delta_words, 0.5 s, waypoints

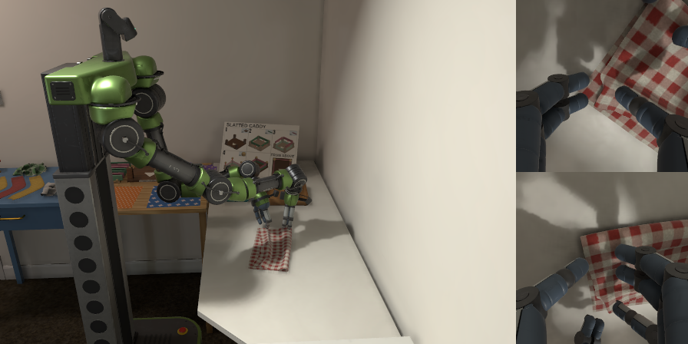R 116 873 1555, -14 98 -12, -9 -14 -99, 26, tips 0 -22 146, 12 21 147, -12 21 147. L 24 875 1564, 13 98 12, 43 5 -90, 25, tips 0 22 146, 12 -21 146, -12 -21 146. Base. Camera 914, 0 38 92, 100 0 0

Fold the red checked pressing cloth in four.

R left 2 down 27 near 2 tipaway 2 open 1t500501500i500500500m500500500 L right 2 down 24 tipnear 2 open 1t500500500i500501500m500501500 B500500500
